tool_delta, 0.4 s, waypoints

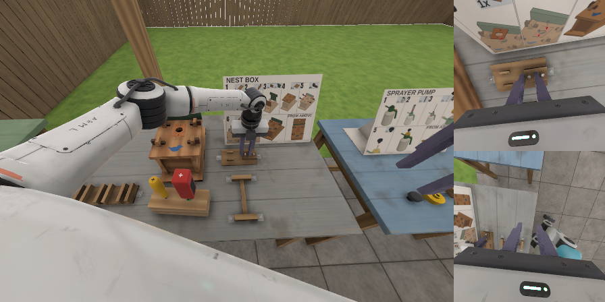R 340 236 132, 0 100 0, 2 0 -100, 40. L 83 527 411, 0 100 0, 100 0 4, 26. Base. Head 17 52. Camera 563, 0 78 62, 100 0 0

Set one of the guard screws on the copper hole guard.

R500500500 L500500505500500499474 E500500
